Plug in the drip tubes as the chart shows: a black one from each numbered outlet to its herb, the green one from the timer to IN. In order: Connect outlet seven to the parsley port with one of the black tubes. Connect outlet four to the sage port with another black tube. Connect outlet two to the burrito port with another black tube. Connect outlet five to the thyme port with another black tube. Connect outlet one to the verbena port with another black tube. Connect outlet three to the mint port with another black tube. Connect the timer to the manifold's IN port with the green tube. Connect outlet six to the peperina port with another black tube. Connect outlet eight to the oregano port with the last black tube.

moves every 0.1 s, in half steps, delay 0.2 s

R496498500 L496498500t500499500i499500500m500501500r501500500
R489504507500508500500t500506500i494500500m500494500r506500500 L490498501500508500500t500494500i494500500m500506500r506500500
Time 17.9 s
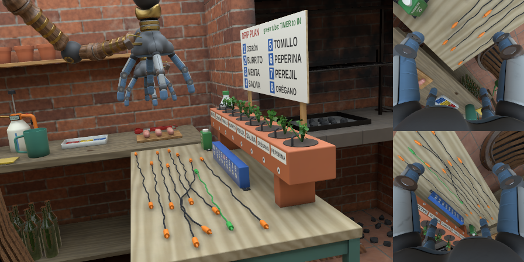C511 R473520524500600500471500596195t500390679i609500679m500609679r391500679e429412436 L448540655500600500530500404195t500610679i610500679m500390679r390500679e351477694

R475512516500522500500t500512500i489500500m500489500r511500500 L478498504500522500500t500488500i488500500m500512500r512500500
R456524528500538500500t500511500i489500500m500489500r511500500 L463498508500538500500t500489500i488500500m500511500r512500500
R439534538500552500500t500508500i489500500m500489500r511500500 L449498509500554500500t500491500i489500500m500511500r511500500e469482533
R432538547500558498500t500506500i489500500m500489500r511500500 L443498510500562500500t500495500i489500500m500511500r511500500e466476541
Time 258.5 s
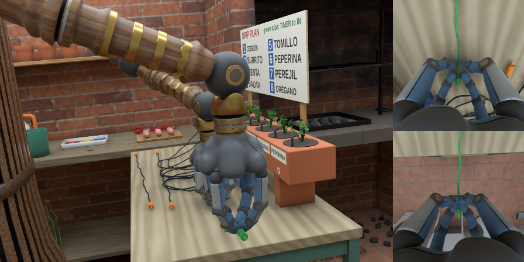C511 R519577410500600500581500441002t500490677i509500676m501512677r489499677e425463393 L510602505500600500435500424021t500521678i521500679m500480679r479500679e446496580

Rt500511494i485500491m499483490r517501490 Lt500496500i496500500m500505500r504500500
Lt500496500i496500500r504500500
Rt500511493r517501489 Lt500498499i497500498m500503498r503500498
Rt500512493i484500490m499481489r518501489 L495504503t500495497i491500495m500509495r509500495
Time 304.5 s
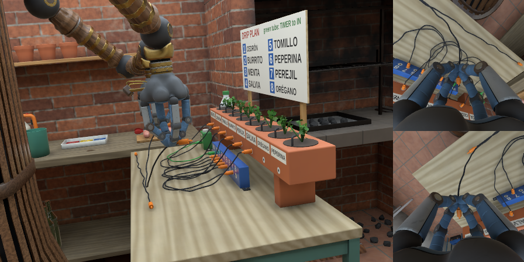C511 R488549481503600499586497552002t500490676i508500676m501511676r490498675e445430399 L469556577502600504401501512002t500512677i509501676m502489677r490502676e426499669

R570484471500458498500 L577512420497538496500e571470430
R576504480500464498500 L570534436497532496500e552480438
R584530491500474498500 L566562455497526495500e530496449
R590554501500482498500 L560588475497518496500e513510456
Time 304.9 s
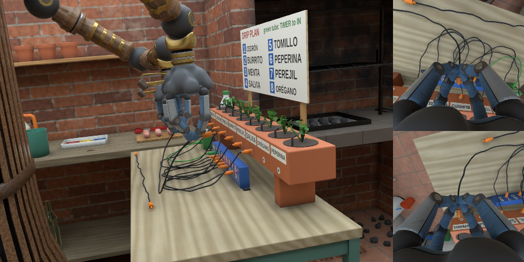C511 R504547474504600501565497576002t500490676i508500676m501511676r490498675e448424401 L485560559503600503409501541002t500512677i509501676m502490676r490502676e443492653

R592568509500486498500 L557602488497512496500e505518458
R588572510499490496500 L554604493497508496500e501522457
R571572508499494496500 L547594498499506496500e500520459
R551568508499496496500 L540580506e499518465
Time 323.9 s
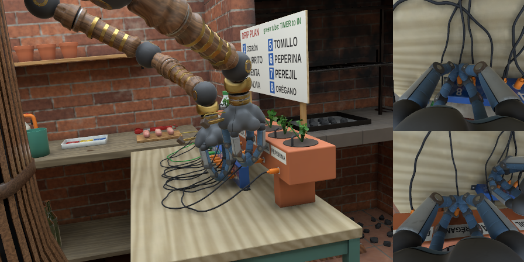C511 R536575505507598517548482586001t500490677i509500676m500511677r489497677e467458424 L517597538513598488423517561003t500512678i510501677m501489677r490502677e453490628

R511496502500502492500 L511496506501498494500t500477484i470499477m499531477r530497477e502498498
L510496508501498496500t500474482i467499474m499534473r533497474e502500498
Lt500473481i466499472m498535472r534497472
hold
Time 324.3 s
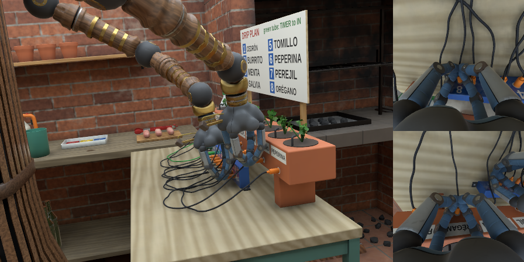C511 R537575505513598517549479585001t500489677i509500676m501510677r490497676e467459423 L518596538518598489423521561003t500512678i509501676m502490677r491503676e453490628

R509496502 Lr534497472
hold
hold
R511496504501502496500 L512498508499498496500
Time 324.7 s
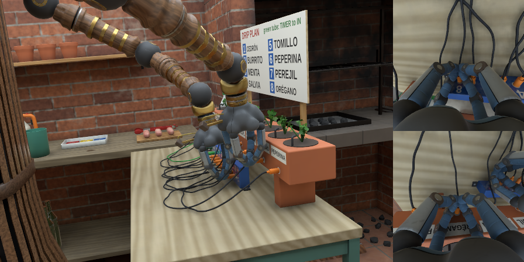C511 R537575505512598517549479585001t500489677i509499676m501510676r490497676e467459424 L518596538518598489423521560002t500512678i509501676m502490677r491503676e453490628

R515496503503502493500 L516498509501498494500
R521496504502502491500 L520498510502498491500
R521496504502502489500e503500504 L525498511502496489500
R522496506502502489500 L520500510502496489500
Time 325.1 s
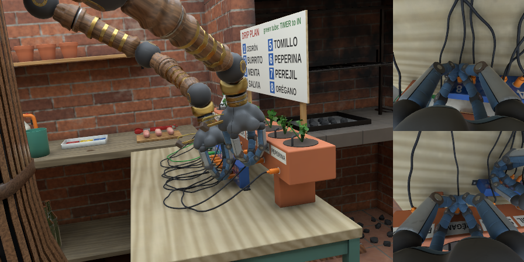C511 R538575506515597518549477584000t500489677i509499676m501509676r490498676e466459423 L519596538521597489424523560002t500513678i509502676m502490677r491503676e453490629

R523496503502502489500 L523498512502498491500
R521498504r533503474 L523498512501498494500
R521498504501500496500
Lt500472480
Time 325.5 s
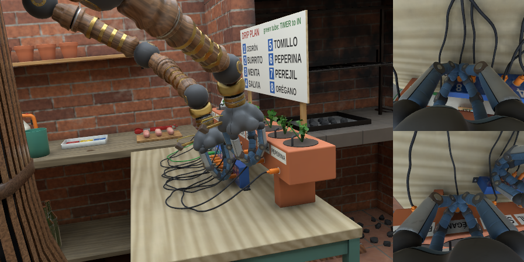C511 R539575506520596519549474583000t500488677i509497676m502507675r491497676e466459422 L520597538525596490424526559002t500513679i509502676m502491676r492504676e453490628

hold
Rm498469474
R517498503
R513498503
R509498502
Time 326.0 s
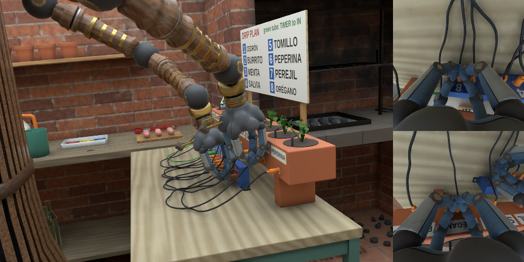C511 R539575506519596519549474583000t500488677i510497676m502507675r491497676e466460423 L520597538525596490424526559002t500513679i509502676m503491676r492504676e453490629

R507500503
R504500501
R502500502
hold
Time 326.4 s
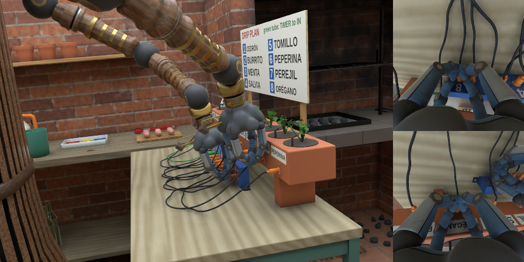C511 R539575506520596519549473583000t500488677i509497676m501507675r490497676e465460422 L520597538525596490424526559002t500513679i509503676m503491676r492504676e453490629

hold
R500500502
R498498500t500525482m499469474
R496500501t500517488i477502482m499478482r524503482
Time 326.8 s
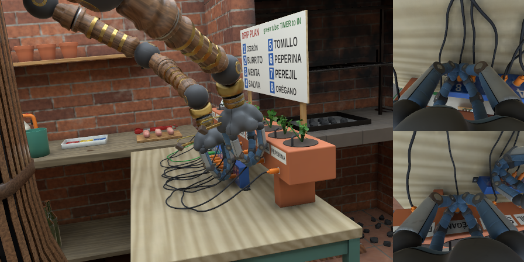C511 R539575506520596519549473583000t500489677i509498676m501508676r490497676e465460421 L520597538525596490424526559002t500513679i510503676m503491676r492504676e453490629

R496500501t500501497i497502496m499498496r504502496
Rt500490501i512502502m500512502r489502502
Rt500489502i514501504m500514503r487502503
Ri514501505m500513504r487502504
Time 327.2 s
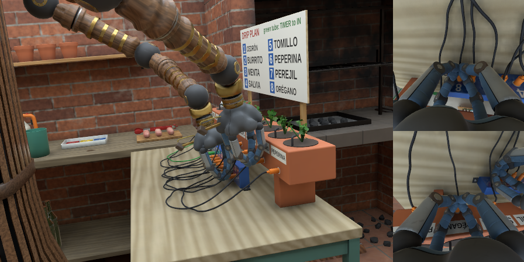C511 R538575505521596519548473583003t500487676i510499675m500510675r489498676e464460421 L520597538525596490424526559002t500513679i510503676m503491676r492504676e453490629

Ri506500502m500506502
R496498501r495501502
R494498501498502502500
R494500501497502507500r499500500
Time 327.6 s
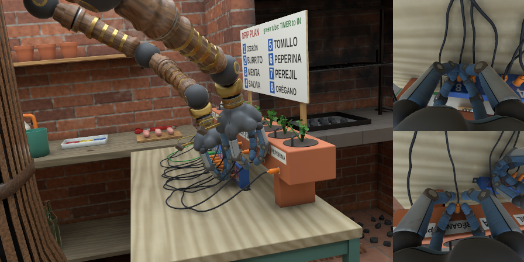C511 R538575505521596519548473583026t500478678i524500679m500523679r476500679e464460420 L520597538525596490424526559002t500513679i510503676m503491676r492504676e453490629

R494500501498502509500r502500499
R494500501
R496500501499502504500
hold
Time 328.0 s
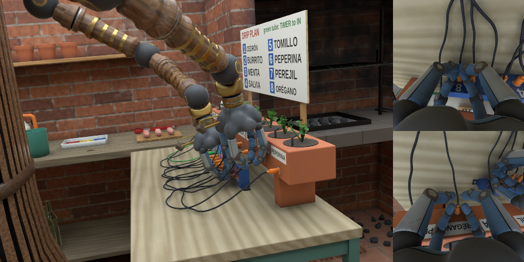C511 R537575505517597518551476583026t500477679i523500679m500523679r476500679e465459422 L520597538525596490424526559002t500513679i510503676m503491676r492504676e453490629

R498498500
hold
hold
R498502502500502500500
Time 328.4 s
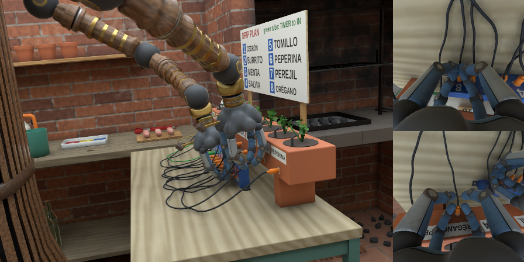C511 R536575505516597517552477582026t500477679i523500679m500523679r477500679e465459422 L520597538525596490424526559002t500513679i510503676m503491676r492504676e453490629

R498506502t500502500i497500500m500497500r503500500
R498504502500502500500t500504500i495500500m500495500r505500500
Rt500504500i495500500m500495500r505500500
Rt500504500i495500500m500495500r506500500
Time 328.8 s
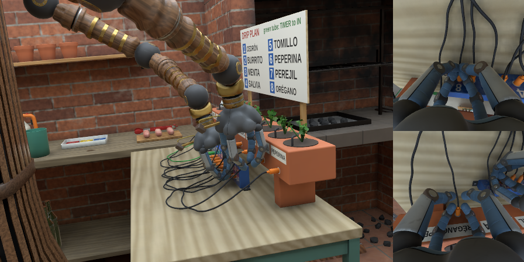C511 R536576505516597517553477582022t500479679i521500679m500521679r479500679e465460422 L520597538525596490424526559002t500513679i510503676m503491676r492504676e453490629

Rt500504500i495500500m500495500r506500500
Rt500504500i496500500m500496500
Rt500504499i494500497m500494497r507500497
Rt500508496i488500493m500488493r513500493
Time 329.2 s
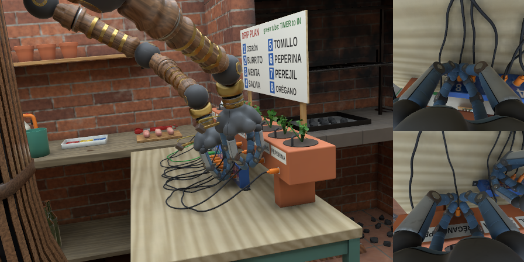C511 R536576505516597517553477582012t500484679i516500679m500516679r484500680e465460422 L520597538525596490424526559002t500513679i510503677m503491676r492504676e453490629

Rt500510494i485500491m500483490r517500490
Rt500509495m500485492
hold
hold
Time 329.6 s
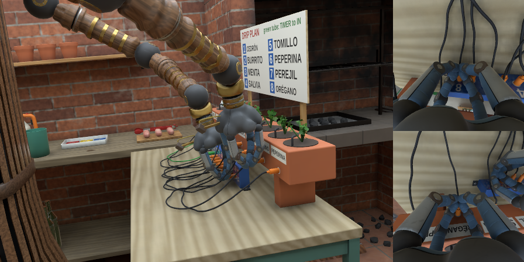C511 R536576505516597517553477582006t500487677i512499677m500513678r487500678e465460422 L520597538525596490424526559002t500513679i510503677m503491676r492504676e453490629

hold
R500500502t500514491i478501486m500477485r524500484 L508496509
R503498504500500498500t500523484i466501475m500465474r536500473 L497496507t500472480m497533473r533496473
R507496505499500496500t500525482i464501472m499464471r537500471 L497498505t500480486i476497481m498523482r523496482
R509496504501500496500t500522485i468501475m498470476r531500476 L497498505t500497495i496498495m498503495r503497495
R513496505501500494500t500516489i474502481m497477483r524501482e506500507 Lt500508500i511498502m498488502r488497502
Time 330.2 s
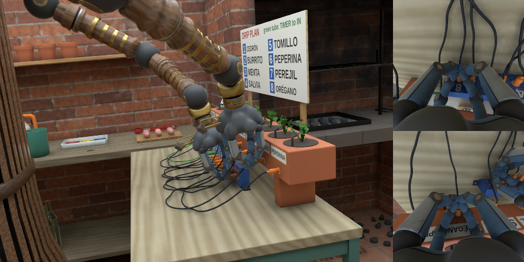C511 R537576505517597517553476582000t500489677i510498677m503508676r491499676e465460422 L519597538526596490424527559002t500513678i509502676m502491676r492503676e452491630

R519494504501500494500t500519487i470502478m497473480r528501479 Lt500510501i514498503m498486503r485497503
R522494506501500494500t500522485i466503474m496470476r531501475 Lt500511502i515498504m497486504r485496504
R524494505501500494500t500523483i464503471m496469474r533502473 L500498502t500504501i507499502m499490503r493499502
Rt500524483r533502473 L496492501i502500501m499493502r499500501
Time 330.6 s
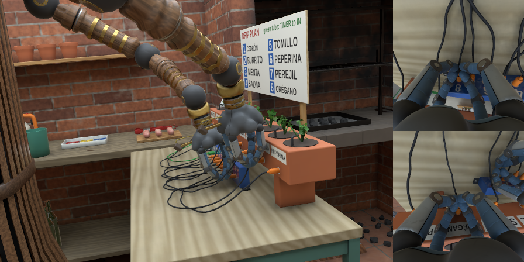C511 R538576506519597518552475582000t500489677i511497677m504507675r492498676e465460422 L519596539527596490424527559021t500521678i519500678m500480678r480501678e452491630

L494482501i499500500
R522494506501502496500 L488466502499500504500t500499500m499498501e508480510
L482450504498500509500m500500501e514472516
L480434510497500515500m500502500
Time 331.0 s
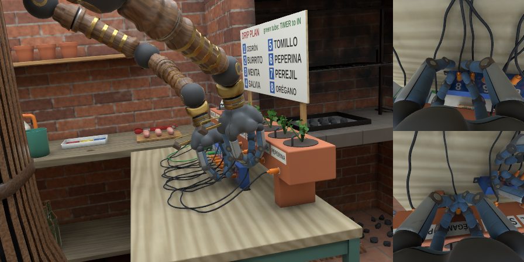C511 R539576506520596518552474582000t500488677i511496677m504506675r492498676e465460422 L518594538527596490424527559031t500523679i524500679m499473680r477500679e453489632

L476428513497500523500m501504499
L481438514497500523500m501504498
L486456509497500517500
L493478506m500502499
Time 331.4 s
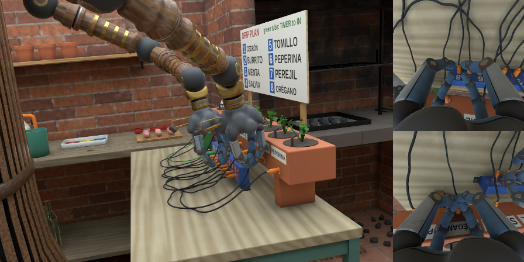C511 R539576506521596518552474582000t500488677i511495677m505506674r492497676e465460422 L513579540515598488421519558028t500523679i523500679m500475680r477500679e454483638

L499492504501502504500
hold
hold
hold
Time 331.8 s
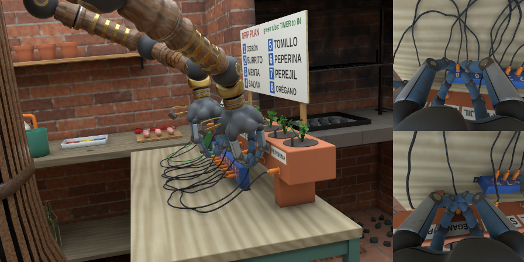C511 R539576506521596518552474582000t500488677i511495677m505506674r492497676e465460422 L511575541509599488421515559026t500523679i523500679m500477679r477500679e455482638

L498500502
R513494505 L495498507t500506500i505500500m500494500r494500500e502494502
R503494504 L489496515500498502500t500512500i511500500m500489500r489500500e499494513
R496494503t500522485i468504475m496474479r529502477 L480490529t500516500i516500500m500484500r484500500e494496528
R496494503t500509493i484504488m496489491r513502490 L464482542t500517500i518500500m500482500r482500500e489494543
